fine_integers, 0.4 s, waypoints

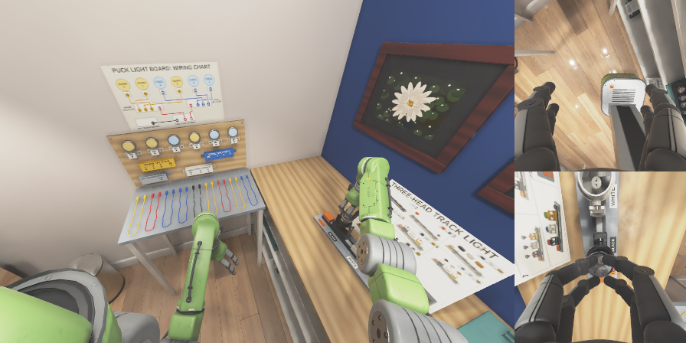R 675 -276 177, 0 0 -100, -52 85 0, 5, tips 18 -11 146, 18 11 146, -18 13 146, -18 -8 147. L 391 243 78, 0 0 -100, 0 -100 0, 126, tips 18 74 147, 18 -74 147, -18 -74 147, -18 74 147. Base. Camera 118 18 794, 77 17 -62, 22 -98 0
67543,-27593,17723,8539,-30226,38,546,1819,-1075,14624,1842,1071,14649,-1842,1274,14618,-1842,-809,14680,39069,24339,7789,-31389,60,-16,12610,1842,7400,14657,1842,-7408,14653,-1842,-7409,14653,-1842,7407,14654,0,0,0

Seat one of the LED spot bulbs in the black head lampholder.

67530,-27589,17732,8539,-30226,38,21,1831,-418,14625,1842,431,14651,-1842,644,14622,-1842,-452,14675,39082,24346,7779,-31385,61,-6,12610,1842,7401,14657,1842,-7410,14653,-1842,-7410,14653,-1842,7409,14653,-3,14,3
